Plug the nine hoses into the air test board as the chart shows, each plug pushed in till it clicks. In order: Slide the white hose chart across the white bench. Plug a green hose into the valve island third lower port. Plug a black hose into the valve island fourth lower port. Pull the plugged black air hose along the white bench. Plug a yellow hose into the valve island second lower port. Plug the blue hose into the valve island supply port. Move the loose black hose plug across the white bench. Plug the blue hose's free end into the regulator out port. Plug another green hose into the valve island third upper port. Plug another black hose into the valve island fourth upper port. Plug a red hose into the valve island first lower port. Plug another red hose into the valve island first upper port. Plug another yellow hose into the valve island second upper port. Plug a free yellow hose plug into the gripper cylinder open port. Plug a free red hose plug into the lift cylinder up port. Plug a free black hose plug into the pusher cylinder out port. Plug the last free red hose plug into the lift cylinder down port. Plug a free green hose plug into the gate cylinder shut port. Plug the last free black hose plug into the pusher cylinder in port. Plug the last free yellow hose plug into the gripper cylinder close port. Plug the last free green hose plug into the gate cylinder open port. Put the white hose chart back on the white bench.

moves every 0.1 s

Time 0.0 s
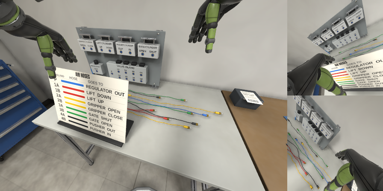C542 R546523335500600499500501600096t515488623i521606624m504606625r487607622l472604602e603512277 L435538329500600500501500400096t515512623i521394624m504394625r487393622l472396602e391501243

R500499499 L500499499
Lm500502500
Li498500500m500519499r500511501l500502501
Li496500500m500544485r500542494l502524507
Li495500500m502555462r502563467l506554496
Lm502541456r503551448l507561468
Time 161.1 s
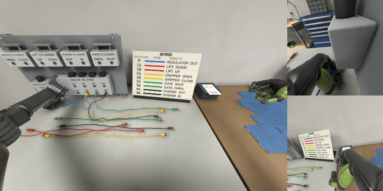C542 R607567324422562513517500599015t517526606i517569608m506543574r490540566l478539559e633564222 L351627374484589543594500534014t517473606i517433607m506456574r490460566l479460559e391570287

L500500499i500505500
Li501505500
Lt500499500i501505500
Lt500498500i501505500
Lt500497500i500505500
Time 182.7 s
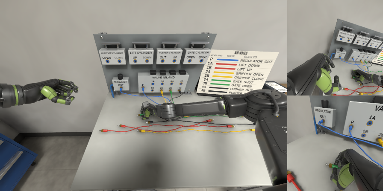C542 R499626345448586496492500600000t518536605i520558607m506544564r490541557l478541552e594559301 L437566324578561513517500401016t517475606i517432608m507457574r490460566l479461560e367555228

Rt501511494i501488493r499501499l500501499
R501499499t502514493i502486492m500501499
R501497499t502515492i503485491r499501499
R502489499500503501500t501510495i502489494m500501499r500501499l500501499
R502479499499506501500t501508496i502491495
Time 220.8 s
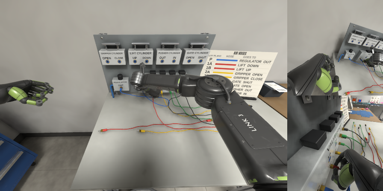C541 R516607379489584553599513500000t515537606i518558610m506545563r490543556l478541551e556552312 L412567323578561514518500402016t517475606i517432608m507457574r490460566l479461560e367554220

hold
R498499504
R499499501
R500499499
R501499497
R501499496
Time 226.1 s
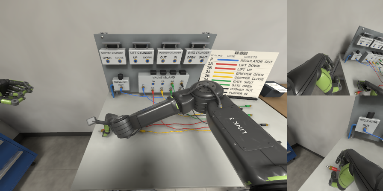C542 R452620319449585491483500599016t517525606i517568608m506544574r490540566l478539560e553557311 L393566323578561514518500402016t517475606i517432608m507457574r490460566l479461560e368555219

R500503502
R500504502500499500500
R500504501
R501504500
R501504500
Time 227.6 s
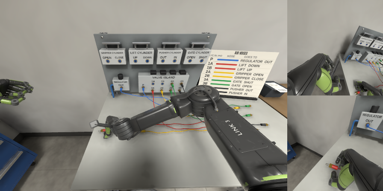C542 R451626320449585490482501598015t517526606i517568608m506544574r490540566l478539560e553562311 L393566323578561514518500402016t517475606i517432608m507457574r490460566l479461560e368555219

hold
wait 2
Rt500502500i500498500
Rt500505500i500495500
hold
Ri501495500
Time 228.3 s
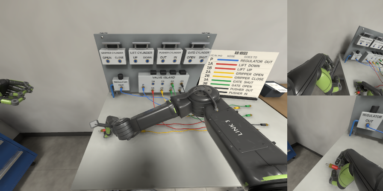C541 R451626320449585490482501598009t518530606i518564608m506544574r490540566l478539560e553562311 L393566323578561514518500402016t517475606i517432608m507457574r490460566l479461560e368555219

Ri501495500
Rt500501500i501495500
Rt500502500i501495500
Rt499503500i500495500
Rt499504500i500495500
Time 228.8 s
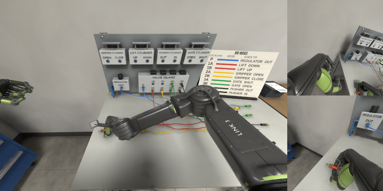C542 R451626320449585490482501598003t518533607i519557608m506544574r490540566l478539560e553562311 L393566323578561514518500402016t517475606i517432608m507457574r490460566l479461560e368555219

Rt500500499i500499499
Rt501509495i502491494m500500498r500500498l500501498
Rt502517490i504484488m500500497r500500497l501500497
Ri503484490m500500497l501501497
Rt501512494i502488493m500500497r500500497l501501497
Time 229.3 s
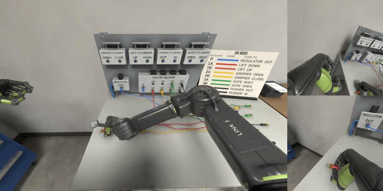C542 R451626320449585490482501598000t518535606i519556608m507544571r490540563l479539557e553562311 L393566323578561514518500402016t517475606i517432608m507457574r490460566l479461560e368555219

Rt501509496i502490495m500500497r500500497
R501497499m500500497l500500498
R501494499t501510495m500500497r500500497l500500498
R501486499500503500500
R501475499500507500500m500500497r500501497l500501498
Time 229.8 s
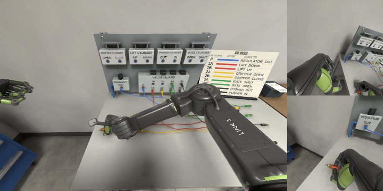C542 R451622320448585492485501599000t517535606i519556608m507544567r490540559l479540554e553560311 L393566323578561514518500402016t517475606i517432608m507457574r490460566l479461560e368555219

R506466501499513501500
R514461505499519501500m500500497r500501498l500501498
R527463512498523500500t502511494i502488493m500501498r500501498
R538469518498525500500t502514492i503486491m500501498
R546475523498526501500t502516490i503484489r500501499
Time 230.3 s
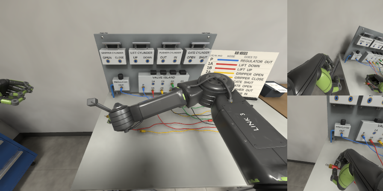C541 R464604327448585510524503597000t517535606i519556608m507545563r490542556l478541551e556550311 L393566323578561514518500402016t517475606i517432608m507457574r490460566l479461560e368555219

R551478527498526501500t502518489i504482488r499502499
R553480529498526501500t503520487i505480485
R552480528498526501500t503521486i505479484
R552481528498526501500
R553480528499526501500
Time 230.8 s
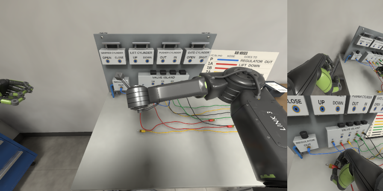C542 R492593343456584531567507574000t517535606i519556608m507545563r490543556l478541551e570545309 L393566323578561514518500402016t517475606i517432608m507457574r490460566l479461560e368555219

R552481528499526502500
R550482528499526502500
R543487527499526501500
R534494526499526501500t502518488i504481486
R521503525499526502500t502517489i504482487l500501499e485495503
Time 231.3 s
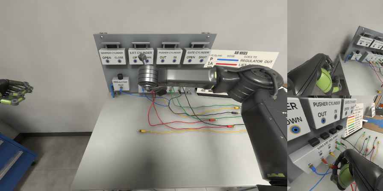C542 R515587359473584547593511534000t517535606i519556608m507545563r490543556l478541551e577542307 L393566323578561514518500402016t517475606i517432608m507457574r490460566l479461560e368555219

R510512523499525502500t502518488i504481486e474491504
R503515521500523502500t502517489i504482487e467494505
R500514517501519501500t502520487i504480485e469501505
R500508510501512501500t503521486i505479484
R501503503500505501500
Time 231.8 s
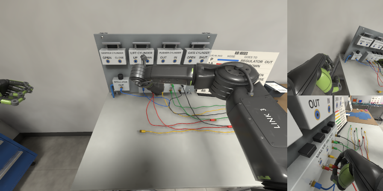C542 R517594368488584553599514501000t517535606i519556608m507545563r489543556l478542550e564541309 L393566323578561514518500402016t517475606i517432608m507457574r490460566l479461560e368555219

Rt502519488i504481486
Rt501514491i503484489m500501499r500500499
R501499499t501510495i503488493m500501498r500501499l500500499
Rt501509495i502489493m500500499r500500499
Rl501500500
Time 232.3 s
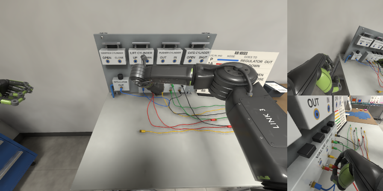C542 R517594368488584553599514500001t517535606i519556608m507545561r490544555l477542550e564541309 L393566323578561514518500402016t517475606i517432608m507457574r490460566l479461560e368555219

Rm500500501r500500501
hold
hold
R500499499
hold
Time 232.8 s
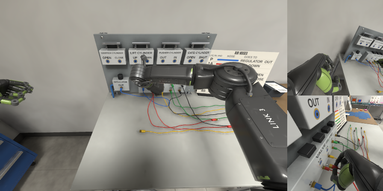C542 R517594368488584553599514501001t517535606i519556608m507546562r490544556l478542550e564541309 L393566323578561514518500402016t517475606i517432608m507457574r490460566l479461560e368555219

hold
hold
R502501501
R503503504
R503503506
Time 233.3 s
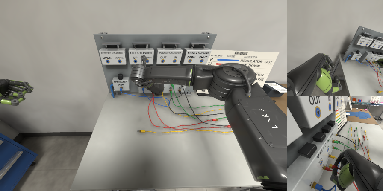C542 R517595370488584553599514501001t517535606i519556608m507546562r490544556l478542550e564542309 L393566323578561514518500402016t517475606i517432608m507457574r490460566l479461560e368555219

R502503506
R502502506
R501500507
R501499506
R501499505
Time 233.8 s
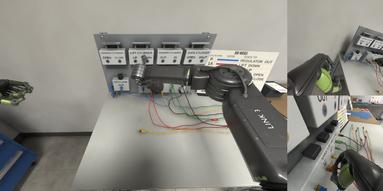C542 R518596374488584553599514501001t517535606i519556608m507546562r490544556l478542550e562543310 L393566323578561514518500402016t517475606i517432608m507457574r490460566l479461560e368555219

R501498504
R501498503
R500497502
R500496502t501511494i503487492l500499501
R500496503t501514492i503485490
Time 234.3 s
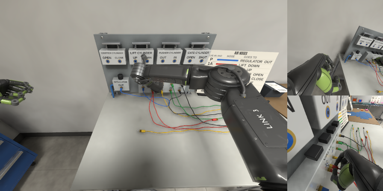C541 R517595375488584553599514500001t517535606i519556608m507546562r490544556l478542551e561543310 L393566323578561514518500402016t517475606i517432608m507457574r490460566l479461560e368555219

Rt502516491i504483488
R500498502t502518489i504481486
Rt503520488i505480485
Rt503521487i505479484
hold
R500498502
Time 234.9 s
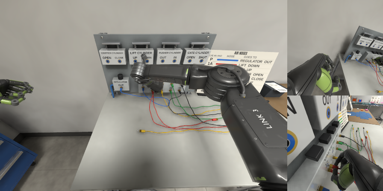C541 R517595376488584553599514500001t516535606i519556608m507546562r490544556l478542551e560543310 L393566323578561514518500402016t517475606i517432608m507457574r490460566l479461560e368555219

R499498505
R497498507
R496498508
R496498510
R495498512
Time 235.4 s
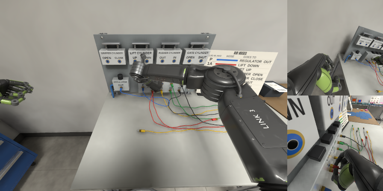C541 R516595378488584553599514500000t514536605i518557608m507546562r490544556l478542551e558544311 L393566323578561514518500402016t517475606i517432608m507457574r490460566l479461560e367555220

R495498513501499500500
R495498511
hold
hold
hold
R497499505
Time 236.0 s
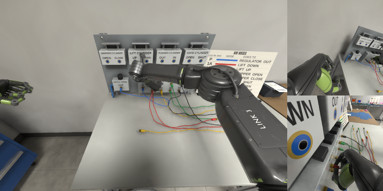C541 R516595379489584553599514499000t514537604i518558608m507546562r490544556l478542551e556544311 L392566323578561514518500402016t517475606i517432608m507457574r490460566l479461560e367555220

R499499502
R500499499
R500499497
R500499497
hold
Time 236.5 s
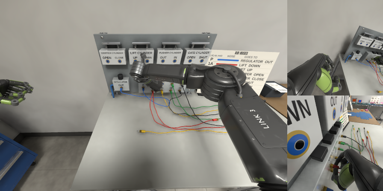C542 R517595378488584554599514500000t515537605i518557608m507546562r490544556l478542551e558543310 L393566323578561514518500402016t517475606i517432608m507457574r490460566l479461560e368555219

hold
Rt502510494i502488493
Rt499500500i500499500
Rt500498500i500502500
Rt500496501i500504500
Rt500489500i499511499m500499503r500499502l500500501
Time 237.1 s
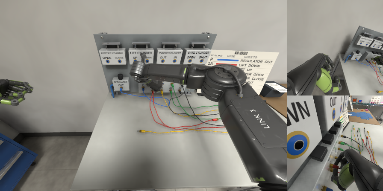C542 R517595378488584554599514500003t516534605i518560609m507546562r490544556l478542551e559543310 L393566323578561514518500402016t517475606i517432608m507457574r490460566l479461560e368555219

Rt501490501i499511499m500498507r500498505l501497503
Rt501494501i499507499m500498507r500499503l500499504
Ri499501500m500499507r500498506l501498504
R502497498i500498500m500500505r500500504l501500505
R502494498m500500504
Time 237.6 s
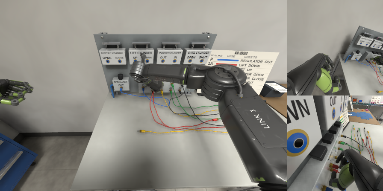C542 R517595377488584553599514501016t516525607i517569608m507543572r490541563l478539556e559543310 L393566323578561514518500402016t517475606i517432608m507457574r490460566l479461560e368555219

R502489493500497500500r500500502
R503483485500493500500l500500502
R504480474500487500500t501500500
R503482462500480500500r500499501
R499490455500476500500
